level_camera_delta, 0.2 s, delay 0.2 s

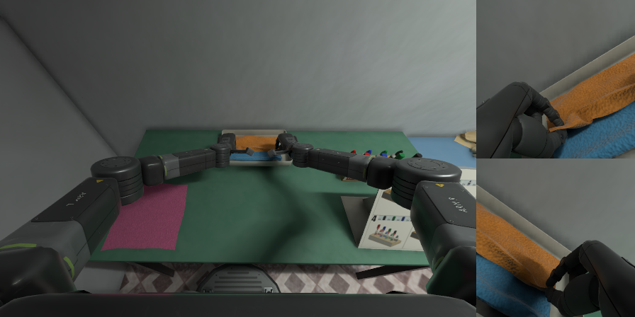R 185 641 557, -9 94 32, -5 -32 95, 0, tips 16 40 123, 20 53 124, 6 45 62, -10 43 56, -22 42 51. L -21 641 558, 14 94 32, 0 32 -95, 0, tips 17 -40 123, 19 -54 124, 6 -45 63, -10 -43 56, -22 -41 51. Base. Head 0 52. Camera 678, 0 79 61, 100 0 0

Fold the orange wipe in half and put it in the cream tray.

R500503496500500500500t501516493i500485493m500499501r500499500l500500501 L500503496499500500500t500485494i501514494m500501501r500500500l501500501 B500500500
